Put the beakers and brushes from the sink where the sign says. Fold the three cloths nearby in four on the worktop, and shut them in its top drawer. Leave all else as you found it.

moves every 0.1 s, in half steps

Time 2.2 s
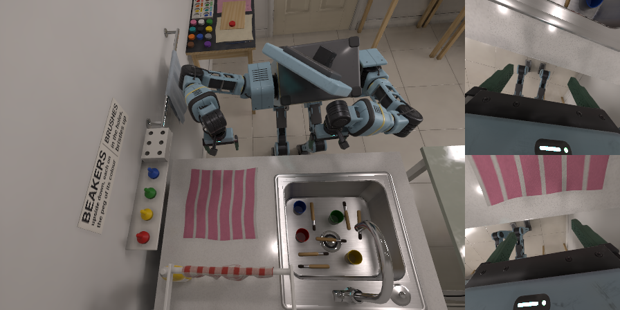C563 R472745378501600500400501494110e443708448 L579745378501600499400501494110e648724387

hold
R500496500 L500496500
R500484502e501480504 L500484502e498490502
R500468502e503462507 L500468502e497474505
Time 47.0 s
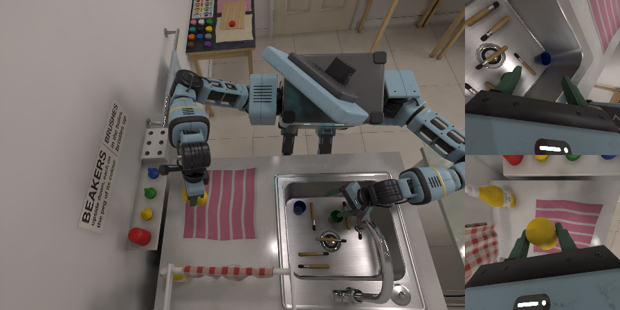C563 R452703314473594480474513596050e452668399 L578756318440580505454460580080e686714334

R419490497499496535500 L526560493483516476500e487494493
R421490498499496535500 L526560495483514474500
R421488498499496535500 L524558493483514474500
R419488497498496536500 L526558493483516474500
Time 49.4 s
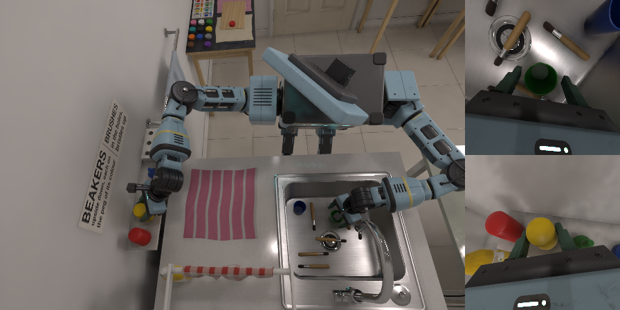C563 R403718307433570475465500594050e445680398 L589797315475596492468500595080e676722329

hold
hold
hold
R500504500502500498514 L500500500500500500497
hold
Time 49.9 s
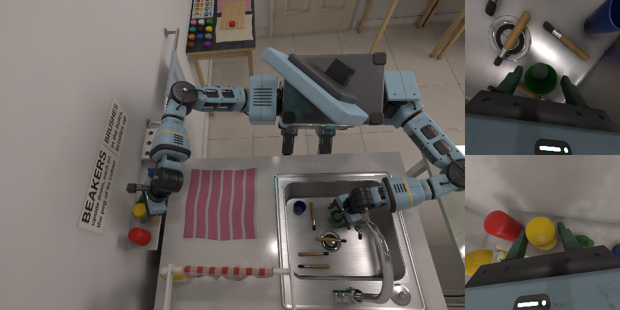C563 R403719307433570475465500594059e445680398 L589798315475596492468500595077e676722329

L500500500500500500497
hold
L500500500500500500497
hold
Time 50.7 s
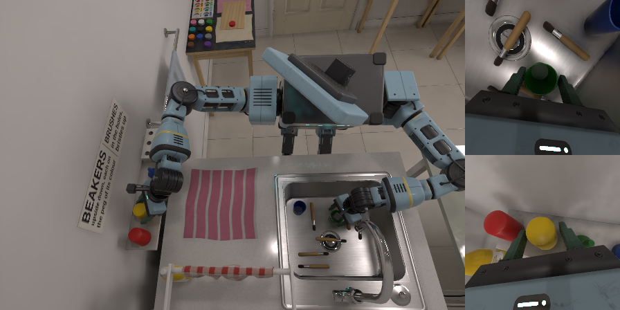C563 R403719307434571476465499594064e445680398 L589797315475596492468500595065e676722329

L500500500500500500497
hold
L500500500500500500497
hold
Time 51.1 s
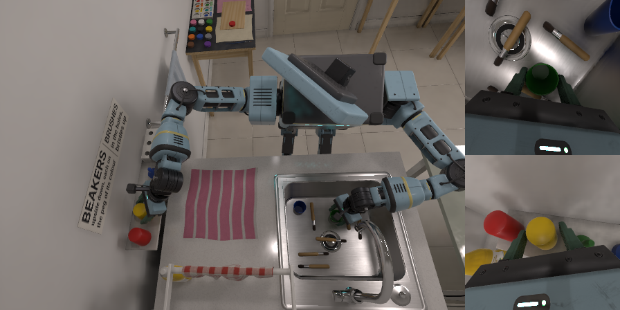C563 R403719307434571476465499594064e445680398 L589797315475596492468500595059e676722329

L500500500500500500497
hold
L500500500500500500497
hold
L500500500500500500497
hold
L500500500500500500497
L500500500500500500497
hold
L500500500500500500497
hold
R503494503 L500490500
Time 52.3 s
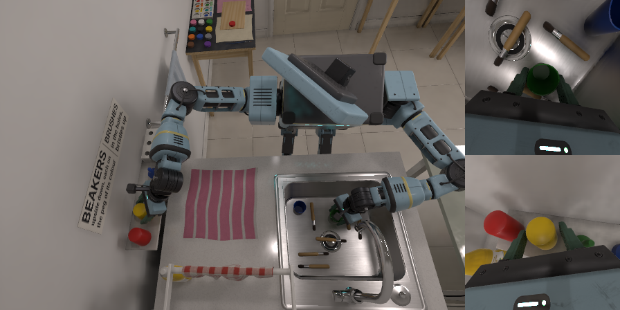C563 R403719307434571476465499594064e445680398 L589797315475597492468500595055e676722329

R513484505 L500472500
R529472510 L498448498e503468503
R542460515 L498428500502498502500e507454504
R554458517499500494500 L492420500505496507500
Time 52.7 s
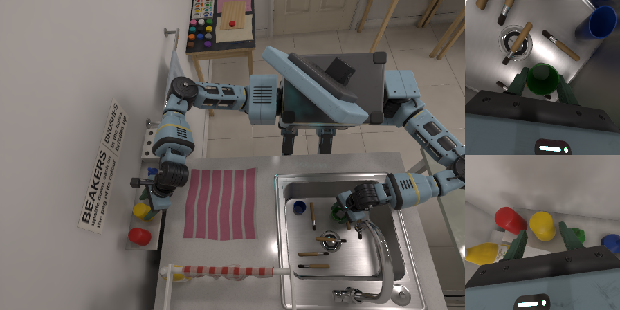C563 R410712310434571475465500594064e446676400 L589785315474596492467498594055e677716330

R562472517501502484500 L487426505510492512500
R571474511501504478500 L477424503512488519500
R580488511502504470500 L476434505517486524500
R581490511503506466500 L474434505517484526500
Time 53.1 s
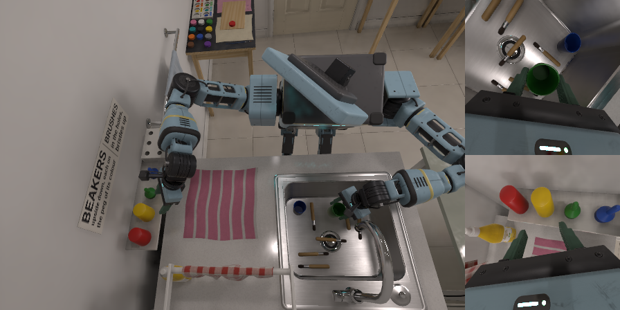C563 R426708313448582477467505594064e448673401 L584770316460592499460483590055e681712332

R581490511501506465500 L472434506517484526500e514494509
R584490510501504465500 L470438506517486524500e509494506
R584490510501504465500 L468442506517486524500e511496506
R584492510503504466500e505494495 L466450507517484526500
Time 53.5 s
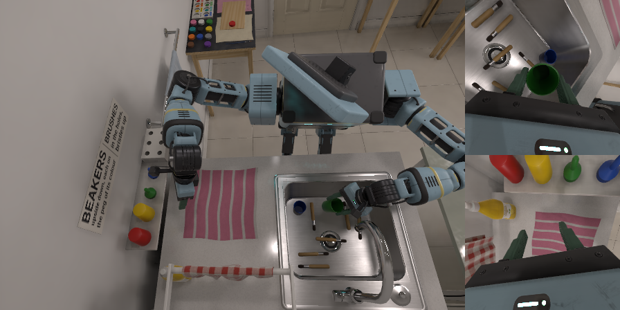C563 R444705315469593479473512596064e450670401 L577756318443582504455465582055e684711333

R584488510501504465500 L464454507517484526500
R581492511501506465500 L461460510517484524500
R581486511501506465500 L460454508517484526500
R580492511501504465505 L461458508517486526500e500504500
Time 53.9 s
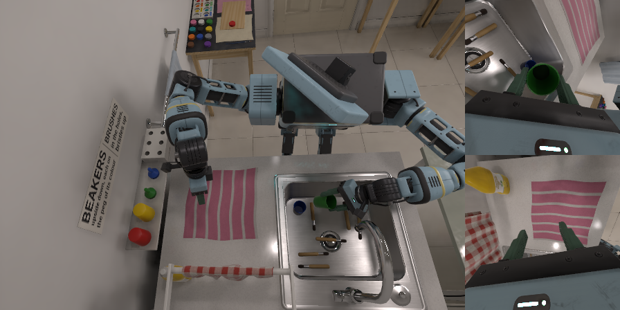C563 R460703317489598481479516596064e451669400 L570748319430571506454448572055e684714333

R576500508501504465500 L462458506517486526500
R570506507501504465500 L460456508517486526500
R564512507501504465500 L461456508517484526500
R561512509501504465500 L462456506517484524500
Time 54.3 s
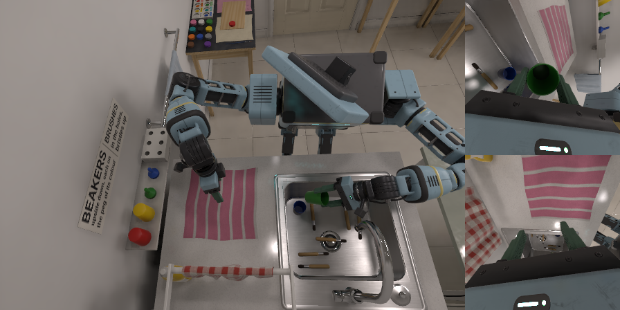C563 R477704319517597482488520597069e449671401 L561737321416554505459430558055e683715333

R563512509501504465500 L462458506517484524500
R564510507501506465500 L460460504517484526500
R562510507501506465504 L459462501515484526500e485492493
R562510507501504465503 L459464501515484526500e483484492
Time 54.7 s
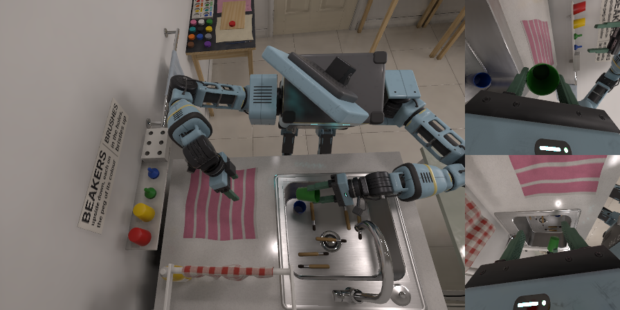C563 R489706321537591482496521598073e446675402 L553730321408539501466418546055e680714331

R562510507501504465500 L459464501517484526500e479480492
R562510507501504467500 L459464501517486526500e478500489
R562510507501504467500 L461466502515486524500e472544486
R560508507501504467503 L463466502517486524500e464586486
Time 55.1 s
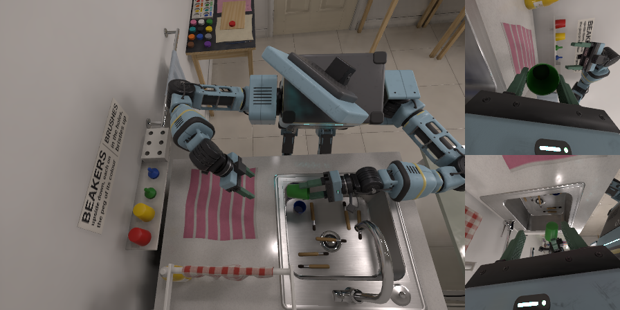C563 R503708322557580481504520598072e443681402 L544722322402522495478408532055e675716329

R560508509501504465500 L462466498517484524500e457608489
R554506507500504469500 L466468497515484524500e450600495
R542504505501504476500 L472474496512488519500e459578500
R528502504499502484500 L484482499507492514500e471550502
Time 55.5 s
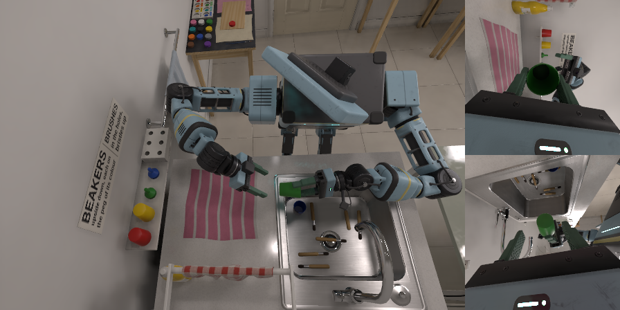C563 R515709324573565480512517598075e441686403 L537715322401505486492402519055e665735327

R512502502 L494492499e485528503
L498498500502498502500e496510501
Le498502500
hold
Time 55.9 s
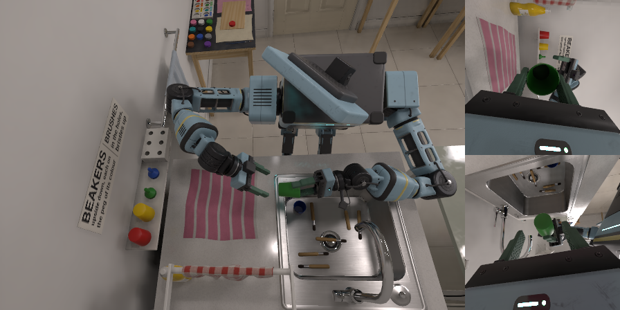C563 R515709324575563479512517598075e440687403 L536715322401504485493402518055e664738327

hold
R515504497
R532510493
R549518490
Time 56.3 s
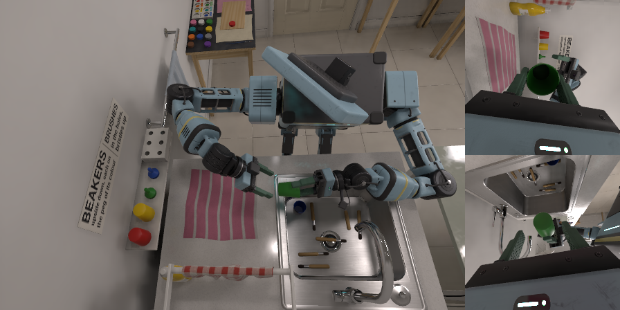C563 R519710324575563479512518598075e441686402 L536715322401504485493402518055e663738327

R558522488
R554528487
R545530489
R532526493e507500475
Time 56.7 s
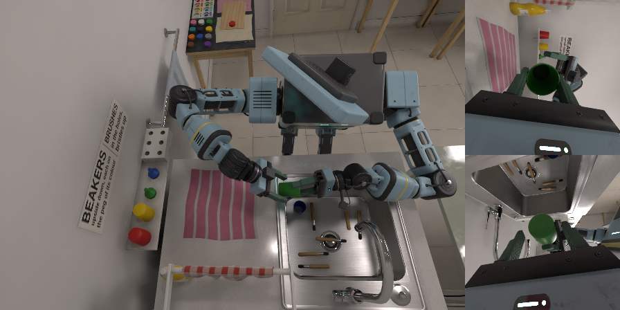C563 R531716321574564480512517598075e445681395 L536715322401504485493402518055e663738327

R522518494e502508480
R511510498 L500500500
hold
hold
hold
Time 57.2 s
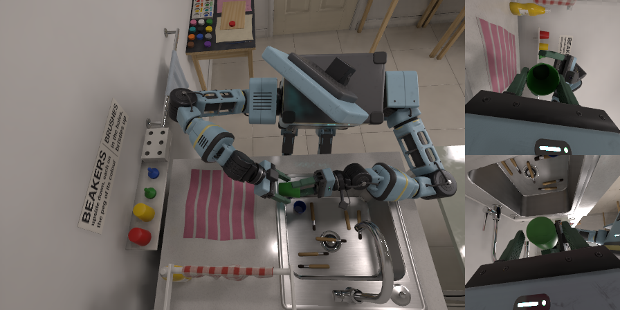C563 R533718320575563479512518598075e445682393 L536715322401504485493402518055e664738327

R500500500500500500497
hold
R500500500500500500497
hold
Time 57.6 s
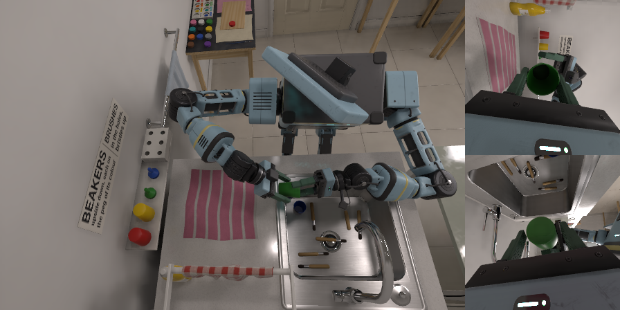C563 R533718320575563479512518598069e445682393 L536715322401504485493402518055e664738327

R500500500500500500497
hold
R500500500500500500497
hold
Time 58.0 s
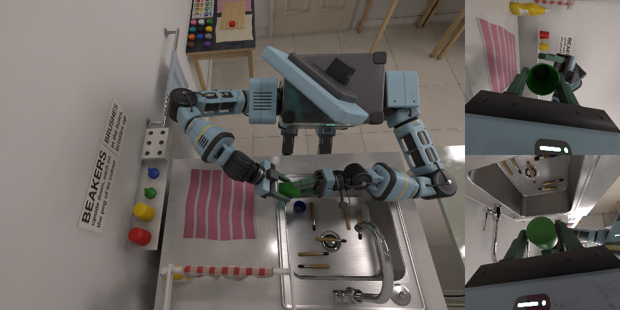C563 R533718320575563479512518598063e445682393 L536715322401504485493402518055e664738327

R500500500500500500497
hold
R500500500500500500497
hold
